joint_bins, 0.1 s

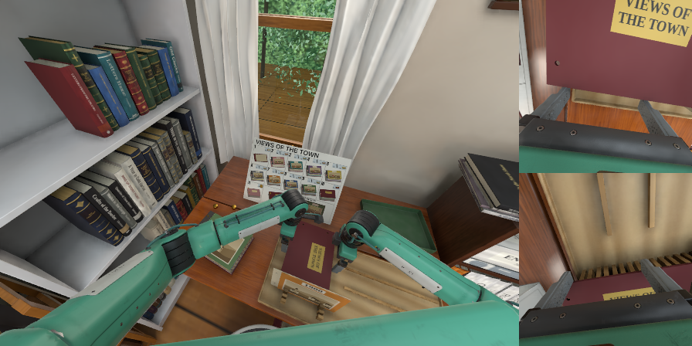R joints 0 50 -26 118 -134 87 -25, 398 -311 59, 1 5 -100, -89 46 1, 110. L joints 47 -5 -77 73 46 -91 -45, 486 -146 60, -3 -4 -100, -89 46 1, 110. Torso joints 737. Base. Head -6 45. Camera 137 17 774, 70 -8 -71, -10 -99 2

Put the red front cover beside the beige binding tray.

127 128 127 127 127 126 128 255 127 128 127 127 127 129 128 255 128 128 128 128 128 128
